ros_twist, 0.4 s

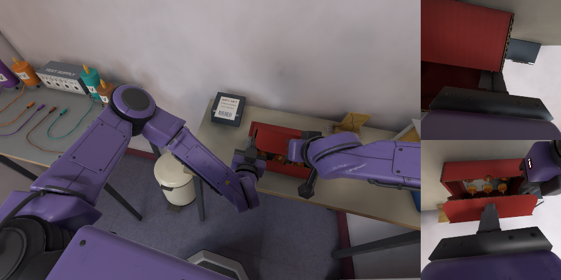R 481 -109 163, 61 13 -78, -22 98 -1, 0. L 521 5 88, 98 4 -21, -3 100 2, 6. Base. Camera 119 22 618, 56 18 -81, 30 -95 0

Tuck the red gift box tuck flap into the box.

right_twist: {linear: {x: 0.000, y: 0.000, z: 0.000}, angular: {x: 0.00, y: 0.00, z: 0.00}}
right_gripper: {position: 0.000}
left_twist: {linear: {x: -0.036, y: -0.001, z: 0.017}, angular: {x: 0.00, y: 0.00, z: 0.00}}
left_gripper: {position: 0.021}
cmd_vel: {linear: {x: 0.000, y: 0.000}, angular: {z: 0.000}}
